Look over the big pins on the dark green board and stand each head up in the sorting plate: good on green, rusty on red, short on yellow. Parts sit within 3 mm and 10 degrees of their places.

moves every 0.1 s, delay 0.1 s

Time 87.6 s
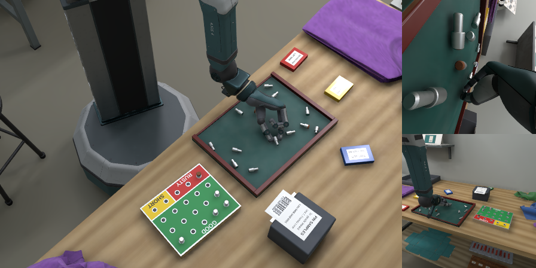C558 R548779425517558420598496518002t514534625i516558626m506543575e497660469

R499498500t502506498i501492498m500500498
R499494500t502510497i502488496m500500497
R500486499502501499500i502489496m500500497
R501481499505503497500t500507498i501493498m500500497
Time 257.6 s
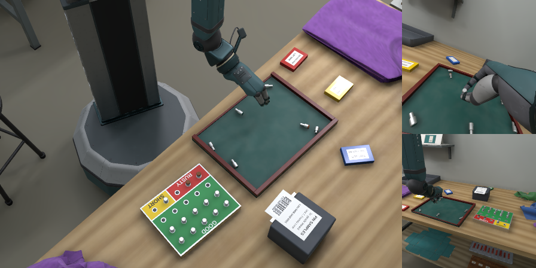C558 R538763443544590505546482413001t514534624i516557625m507544566e495634469

R468502439514528490500t501510497i501491497m500501498
R464503436510525492500t501510497i501489496m500501498
R459503436505521496500t501511497i502488496m500500498
R456503438502517498500m500500498
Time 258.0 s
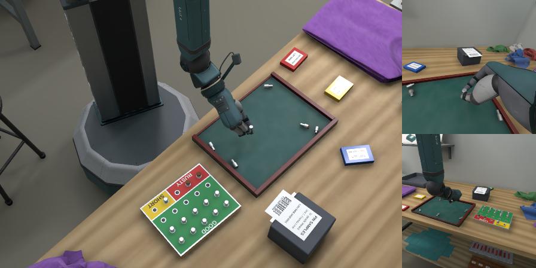C558 R526764419558582502508497400001t514535624i516556626m507545565e484636457

R452504440500515500500
R450506443499514500500
R451509450499513501500
R457511459499511501500
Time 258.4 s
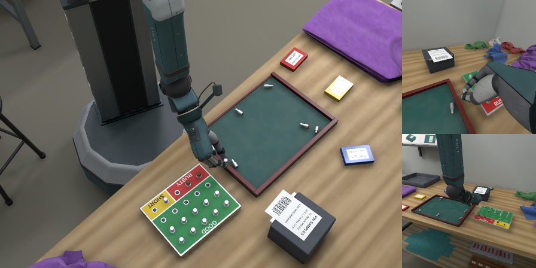C558 R508766395558581490486498401001t514535625i517556626m507545563e471639447

R472512476
R488510490
R497506498500501500500
R498502499t502508497i501492497
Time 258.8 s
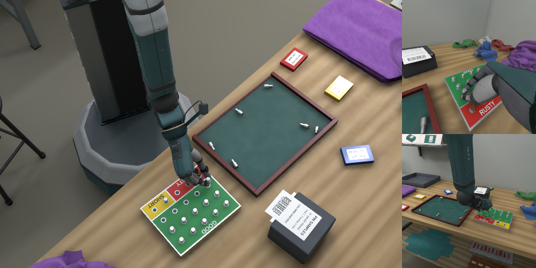C558 R499770387556581486479498402001t514535625i517556626m507545563e464644442

Rt501506498i500495498m500500501
Rm500500502
Rm500499503
R500504500
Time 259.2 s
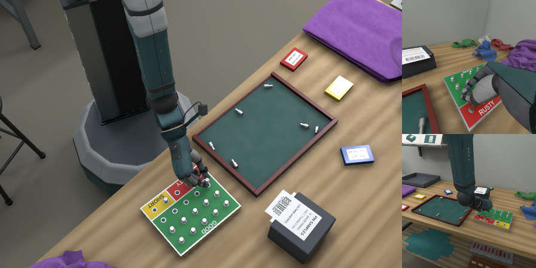C558 R499770386557581486478498402002t514534624i516557626m507545564e463645442

R500508500
hold
R500502500
Ri501494498
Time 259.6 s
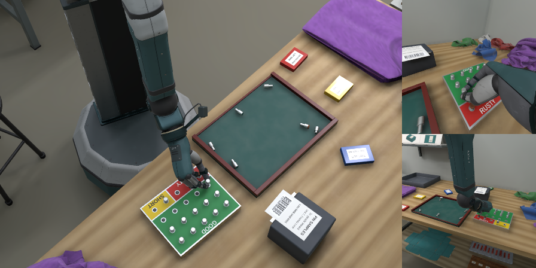C558 R499772386557581486479498402001t514534624i516556625m507544566e464647442

Ri501495499
Rm500500501
R500502500
Ri501493498
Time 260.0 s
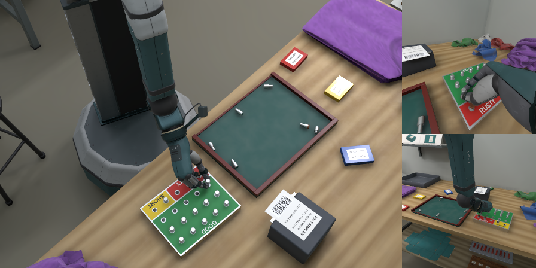C558 R499772386557581486479498402001t514535624i516557626m507544566e464647441

R500502500t501508498i501492497m500501499
Rt501509498i501492497m500501498
Rt501510497i501491497m500500497
Rt501511497i501491497m500500497
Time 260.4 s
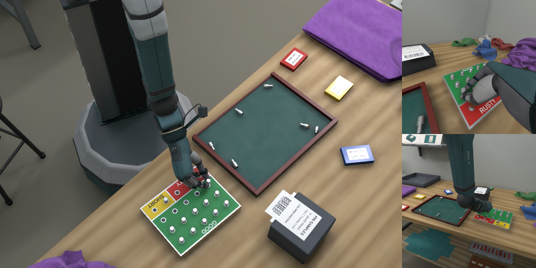C558 R499773386557581486479498402001t515534624i516555625m507545565e464647441

Rt501512496i501490496
R500499500i502490496
R500497500
R499497500t501509497i501491497
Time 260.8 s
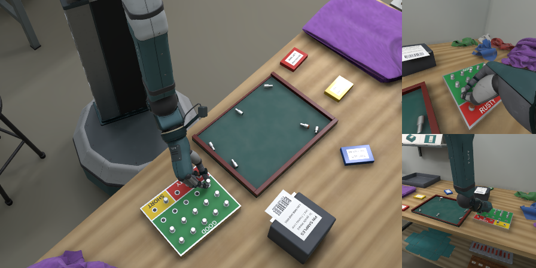C558 R499773386556581486479498402000t514535624i516556625m507545563e464647441

R498498499t501506498i501494498
R498501499t501505499i501495499m500500502
R499503500t501505499
R500503500m500500503
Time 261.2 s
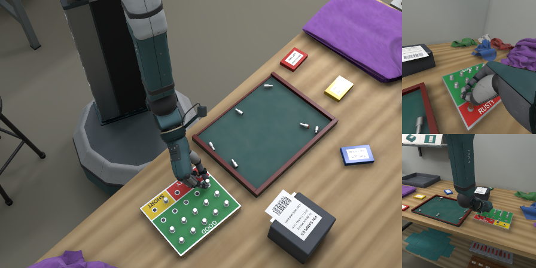C558 R498772386556581486478498402001t514535624i516556626m507545563e463646441

hold
R500501500
Rt501507498i501493498
Rt501509497i501492497m500500499
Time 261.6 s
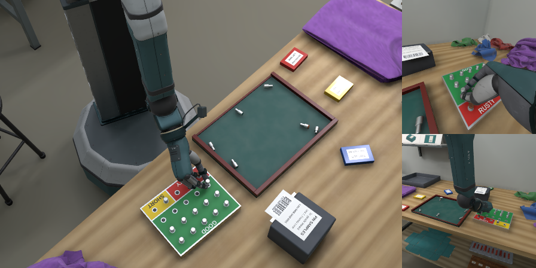C558 R498773386556581486478498402001t515535624i516556626m507545566e463647441

R500499500t501510497i501491497m500500498
R500497500t501511497i501490496m500500497
R500497501t501507498i501493498
R500498502t501505499i501495499m499500500
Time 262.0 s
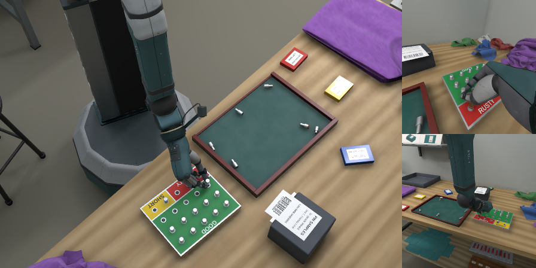C558 R498772386556581486478498402000t515535624i516556626m507545564e463647441

R500501502m500500502
R500503501t500505499
Ri501494498m500500502
R500501500
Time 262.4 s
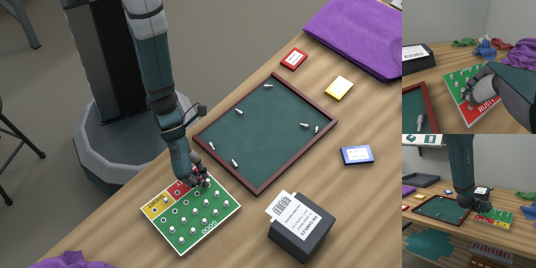C558 R498773387556581486478498402001t515535625i516556626m507545565e463647441

R500501500
hold
hold
R500502500
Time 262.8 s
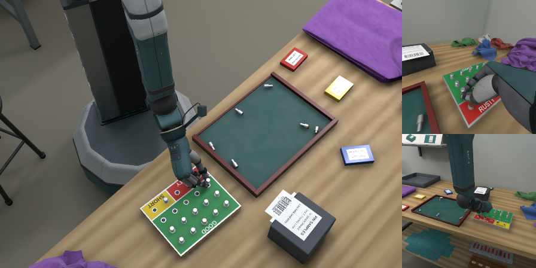C558 R498773387556581486478498402000t514535625i517555626m506545566e463647441

R500502500t501504499i500497499m500499501
Rt501504499i500497499m500499500
Rt501502501i500499501m500499508
Rt500502501
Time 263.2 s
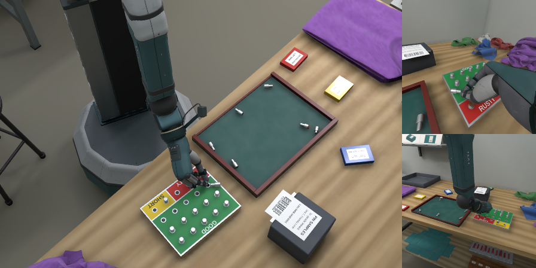C558 R498773387556581486478498402000t515539624i517551625m506544567e463647441

Rt500503500
Ri500496499
R500501500t501505498i501494498m500500498
R500502500m500500497
Rm500500497
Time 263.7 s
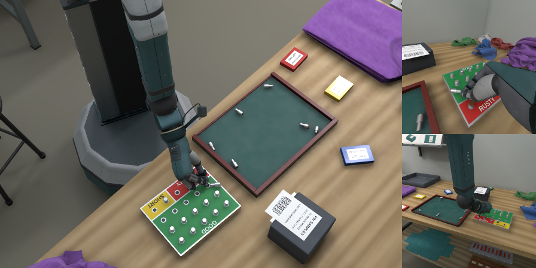C558 R498773387556581486478498402000t515540625i517551625m506543574e463648441

Rm500500497
Rm500500497
R500498500t501504499i500497499m500500498
R500495500t500498500i499504501m500500501
R500489500t500491500i498514501m500500504
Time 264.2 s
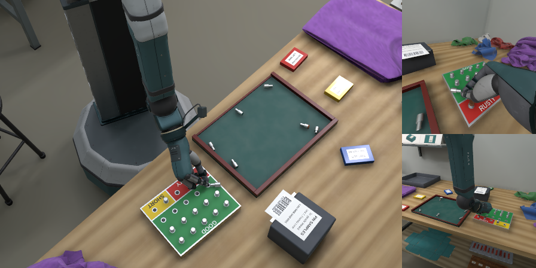C558 R498774387556581486478498402000t515540624i517551625m506543569e463648441

R500483500t500488500i498515500m500500505
R500483500t500491500i499511499
R500489500
R500495500i500501500
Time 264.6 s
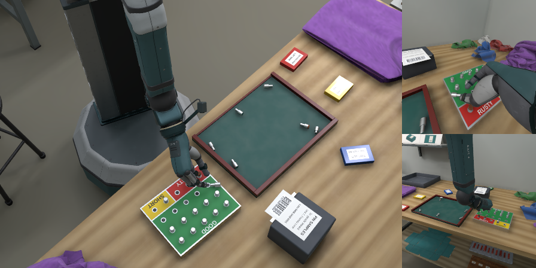C558 R498768387556581486478498402009t515530624i515564626m506543574e463642442

hold
hold
hold
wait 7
R503498500500496505500t500501500i500499500
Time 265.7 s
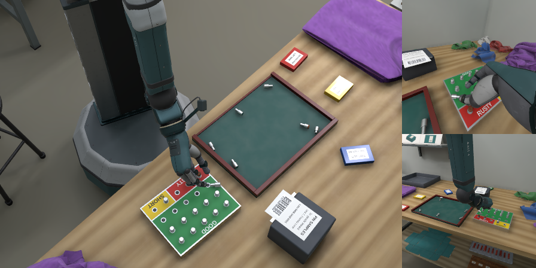C558 R498767387556581486478498402011t515528624i515565626m506543574e463641442

R507497500500490511500
R513498500499481520500
R517501501499472527500
R520504501500468530500
